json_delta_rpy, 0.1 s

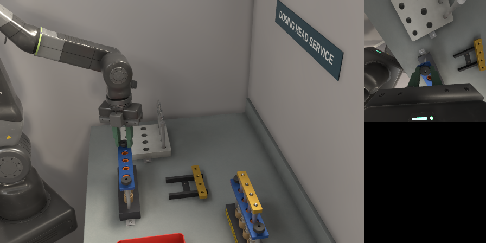R 317 -198 123, 0 0 -100, 57 -82 0, 25. Camera -255 -1082 809, 58 64 -51, 73 -68 -2

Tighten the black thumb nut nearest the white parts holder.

{"arm": {"rotation": {"roll": 0.0, "pitch": 0.0, "yaw": -3.2}, "grip": 0.00}}
